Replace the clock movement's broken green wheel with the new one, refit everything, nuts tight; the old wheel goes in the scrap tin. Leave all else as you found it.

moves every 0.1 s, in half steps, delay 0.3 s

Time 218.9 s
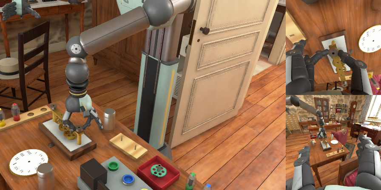C531 R364603582534507406406491466126t500425645i523574647m500574647r477574647e407601690 L456661455500600500406500467021t500520644i523422645m500481646r477422645e518555479

L503498496498606502500e496502501
L503498496500608502500
L503498496500604502500
L503498496500598502500t500487495m500519493
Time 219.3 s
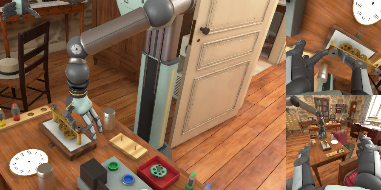C531 R364603582534507406406491466126t500425645i523574647m500574647r477574647e407601690 L456661455500600500410500544021t500520644i523422645m500482646r477422645e518555479

L502498498500566500500t500495498m500506498
L502498498500532500500t500499500m500499500
Lt500500499
L502498498500504502500t500500499m500499500
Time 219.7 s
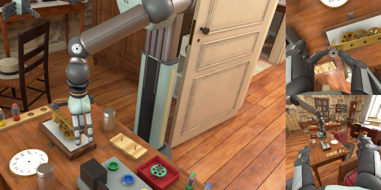C531 R364603582534507406406491466126t500425645i523574647m500574647r477574647e407601690 L456661455500600500466500594021t500521644i523422645m500482646r477422645e517552479

Lt500500499m500499500
L504498499500500500500t500501500i500498499m500497500r500498499
Lt500501500
hold
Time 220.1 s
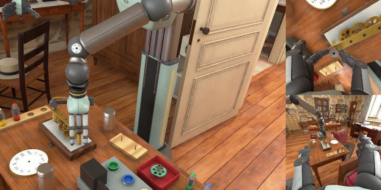C531 R364603582534507406406491466126t500425645i523574647m500574647r477574647e407601690 L456661454500600500481500598025t500523645i523422645m500480646r477422645e516551480

L502500500500492500500
L502500500500454500500
L504498503500414500500
L504498503500392500500
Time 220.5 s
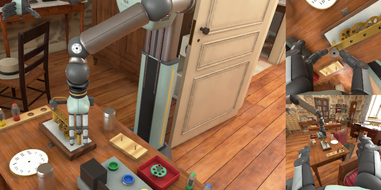C531 R364603582534507406406491466126t500425645i523574647m500574647r477574647e407601690 L456661454500600500481500598029t500525645i523421644m500478646r477421644e516551480

L502498500500392500500
L502500500500392500500i500491496r500491496
L502500500500390500500i500487492m500499500r500484491
L502500502500390498500i500486492r500486492
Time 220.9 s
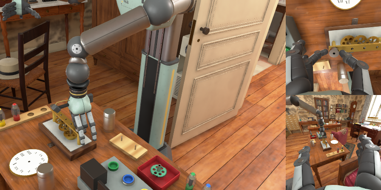C531 R364603582534507406406491466126t500425645i523574647m500574647r477574647e407601690 L456661454500600500426500567030t500525644i523420644m500478646r477421644e519556478

L504498501500388498500t500501500i500487491r500487491
L504498501500390500500i500489492r500490492
L504498501500392500500i500493494
L502500500500392500500r500495496e495510503
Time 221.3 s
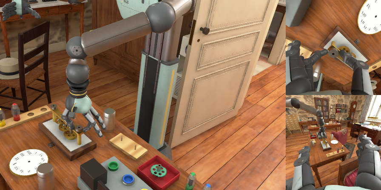C531 R364603582534507406406491466126t500425645i523574647m500574647r477574647e407601690 L456661455500600500400500501030t500525644i523409638m500477646r477408638e520560478

L502500500500390500500i500498498
L502498502500390500500i500497497e492502501
L504500503500388500500e494500501
L502498500500390500500e493498503
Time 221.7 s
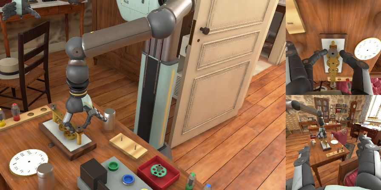C531 R364603582534507406406491466126t500425645i523574647m500574647r477574647e407601690 L456662455500600500431500427031t500526645i523400631m500477646r477399630e521564477

L504498501500390500500e492502501
L504498501500388500500i500496496e492502501
L504500503500390500500e497504504
L504500503502388500500e494504501
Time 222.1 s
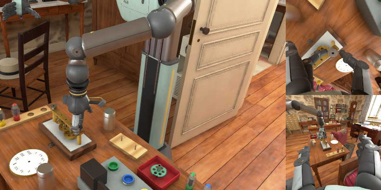C531 R364603582534507406406491466126t500425645i523574647m500574647r477574647e407602690 L456662455500600500506500400031t500526645i523400632m500476646r477397629e522564477

L504498501502390500500e492500501
L502498500500392500500e497502504
L502498502500390500500e494504501
L504500503500388500500e494502501
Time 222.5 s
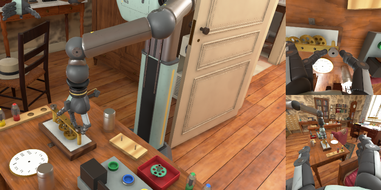C531 R364603582534507406406491466126t500425645i523574647m500574647r477574647e407601690 L456662455500600500578500438031t500526645i523400631m500476646r477397629e522564477

L504498501500392500500e494498501
L504498501500390500500e494502501
L504500501500388500500e494504501
L504500501500390500500
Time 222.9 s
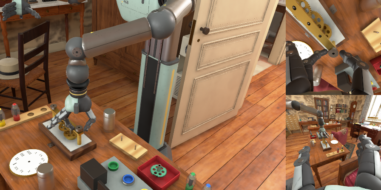C531 R364603582534507406406491466126t500425645i523574647m500574647r477574647e407601690 L456662455500600500599500514031t500526645i523400631m500476646r477397629e522564477

L502498502500398500500t500499500i500497498e499514504
L504498501500428500500t500496500m500504500
L504500501500468500500
Lt500496500
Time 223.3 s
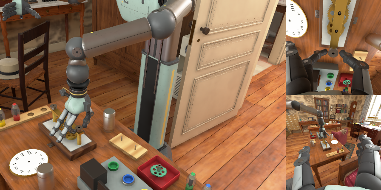C531 R364603582534507406406491466126t500425645i523574647m500574647r477574647e407602690 L456662455500600500558500582031t500526645i523400631m500476646r477397629e522565477

L502498500500502500500t500496500m500499500
L504498501500508500500t500497499i500501501m500505498
L504498501500520502500t500491497i500505504m500516495r500503503
L504498501500554502500t500485494i500506505m500525490r500506505
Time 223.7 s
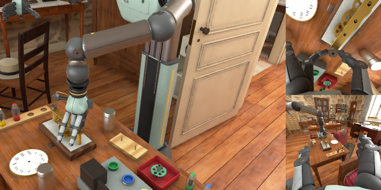C531 R364603582534507406406491466126t500425645i523574647m500574647r477574647e407601690 L456662455500600500527500596026t500523644i523398629m500479646r477397629e522567477

L502498500500588500500t500485494i500506505m500525489r500508506
L502498502500606500500t500484494i500506505m500525489r500507505e485478504
L504498503500606500500i500506505r500506505
L504496503500608500500i500507505r500507504
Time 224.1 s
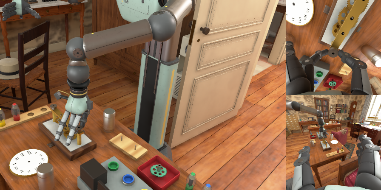C531 R364603582534507406406491466126t500425645i523574647m500574647r477574647e407601690 L456662455500600500545500589022t500520644i523401632m500481646r477400631e523566477

L504498503500608500500i500507504r500507504
L504498503500608502500i500504503r500504503e485476506
Re497498495 L504498503500608502500i500505503
L504498503500608500500i500506503r500497498e483478507
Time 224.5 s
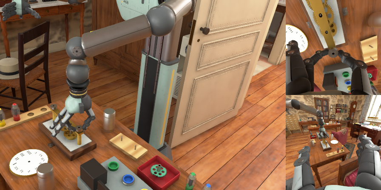C531 R364603582534507406406491466126t500425645i523574647m500574647r477574647e407602690 L456662455500600500595500530021t500520644i523408638m500481645r477407637e521561478

L504496503500608500500i500502501
L502498500500608500500i500502501e490490502
L504498501500608500500i500503502r500501500e494504501
L504498501500608500500e494506501
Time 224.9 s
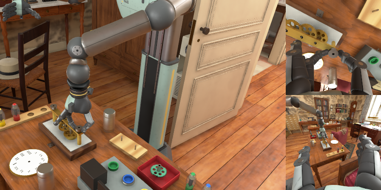C531 R365603582534507406406492466126t500425645i523574647m500574647r477574647e407602690 L456662455500600500588500452021t500520644i523415642m500481645r477412641e519556478

L504498501500608500500i500502501m500524490r500502501e494504501
L504498501500610502500r500505502e498502500
L504498501500610502500e498502500
L504498501500606500500r500505502e491502503
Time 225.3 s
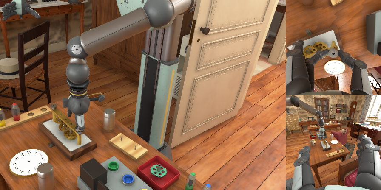C531 R364603582534507406406491466126t500425645i523574647m500574647r477574647e407602690 L456662455500600500517500401021t500520644i523418644m500482645r477413641e518555479

L502498500500606500500i500501500r500505502e492502501
L502496500500608502500e498504500
L504498501500610502500e498502500
L504498501500606502500i500502501e496502501
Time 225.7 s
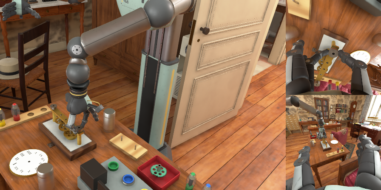C531 R364603582534507406406491466126t500425645i523574647m500574647r477574647e407602690 L456662455500600500441500420021t500520644i523418644m500482645r477419643e518555479

L504496501500608500500e491502503
L504498501500610500500e491504503
L502498500500608502500e493504503
L502496500500606502500e493502503
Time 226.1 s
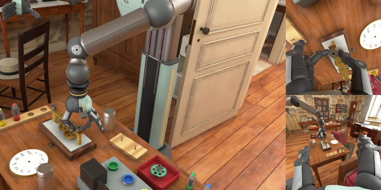C531 R364603582534507406406491466126t500425645i523574647m500574647r477574647e407602690 L456662455500600500403500477021t500520644i523420644m500482646r477422644e519555478

L504498501500608502500
L504498501500608502500
L504496501500604502500t500487495i500501500m500518493
L504498501500566502500t500496498m500506498
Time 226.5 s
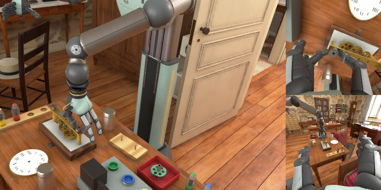C531 R364603582534507406406491466126t500425645i523574647m500574647r477574647e407602690 L456662455501600500417500555021t500521644i523421645m500482646r477422645e518555479

L504498501500530500500t500501500i500499500m500499500
L504498501500510500500i500499500
L504498501500504500500t500501500
Lt500501500m500500499
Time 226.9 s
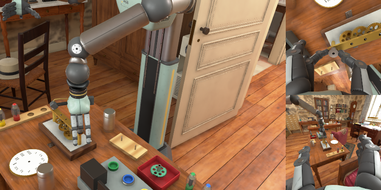C531 R364603582534507406406491466126t500425645i523574647m500574647r477574647e407602690 L456662455500600500470500595022t500521644i523422645m500481646r477422645e517551480

Lt500502500m500499500
hold
Lm500499500
L502498498500492500500
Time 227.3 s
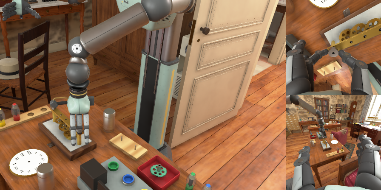C531 R364603582534507406406491466126t500425645i523574647m500574647r477574647e407602690 L456662455500600500476500597027t500523645i523421645m500479646r477422645e516551480

L502498498500454500500t500501500i500489494m500499500r500489494
L502498500500414500500i500483489m500498500r500486492
L504500501500392500500i500483489m500498501r500482490
L502500500500390500500t500501500i500486490r500486491
L502500500500388500500i500491493r500490492
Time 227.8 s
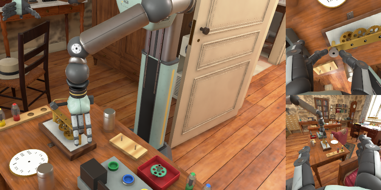C531 R364603582534507406406491466126t500425645i523574647m500574647r477574647e407602690 L456661455500600500453500589028t500524645i523416643m500478646r477417642e517552480

L502498500500392500500r500495495
L504498503500392500500i500498498
L504498501500388500500i500497497r500494494
L504498501500388500500r500493494
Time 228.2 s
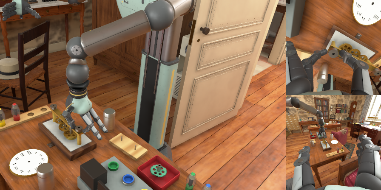C531 R364603582534507406406491466126t500425645i523574647m500574647r477574647e407602690 L456662455500600500404500526031t500525645i523399631m500476647r477402633e519558478

L502498500500388500500
L502500500500390500500r500496496e492512501
L502500500500392500500i500497497r500499499e491502503
L502498502500388500500e493500503
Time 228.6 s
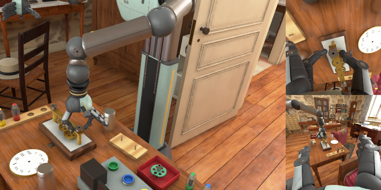C531 R364603582534507406406491466126t500425645i523574647m500574647r477574647e407602690 L456662455500600500415500447031t500525645i523401632m500476647r477400631e522563477

L504498503502388500500
L504498501502388500500i500497498e492504501
L504498499500388500500e493494503
L502498500500390500500i500496496e493496503
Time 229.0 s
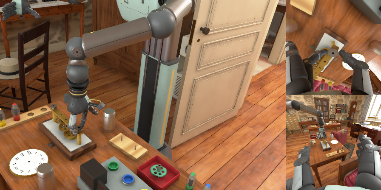C531 R364603582534507406406491466126t500425645i523574647m500574647r477574647e407601690 L456662455500600500481500402031t500525645i523401632m500476647r477397629e522564477

L502500502500390500500i500498498e491500503
L504500503502390500500
L504498501502388500500e496504501
L504498501500388500500e492500501
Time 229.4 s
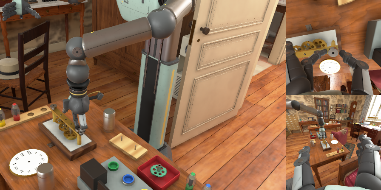C531 R364603582534507406406491466126t500425645i523574647m500574647r477574647e407601690 L456662455500600500567500426031t500525645i523398629m500476647r477397629e522564477

L502498500500388500500e493496503
L504498503500390500500
L504498501500390500500e494504501
L504500501502390500500e490498500
